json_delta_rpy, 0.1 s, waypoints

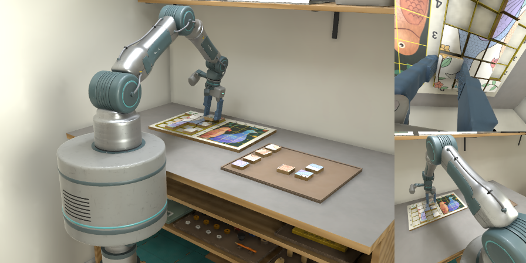R 713 96 56, 1 20 -98, 7 98 20, 46. Base. Camera -933 -968 652, 78 53 -33, 56 -83 0

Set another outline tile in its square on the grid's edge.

{"arm": {"position": {"x": 0.2, "y": -0.3, "z": -10.0}, "rotation": {"roll": 2.3, "pitch": 0.5, "yaw": 0.0}, "grip": 0.44}, "base": {"forward": 0.9, "left": 0.3, "turn_left": 0.0}}
